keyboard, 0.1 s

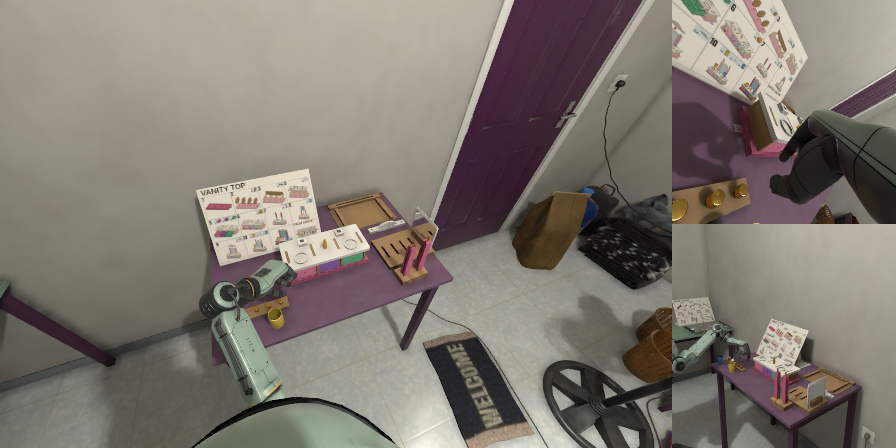R -164 717 462, 36 92 16, 34 -29 90, 12, tips 20 33 148, 21 77 150, 8 52 89, -14 48 79. Base. Head -23 43. Camera 805, 0 69 73, 100 0 0

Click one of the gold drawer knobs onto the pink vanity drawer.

> a10 s4 k1 q2 l3 z2
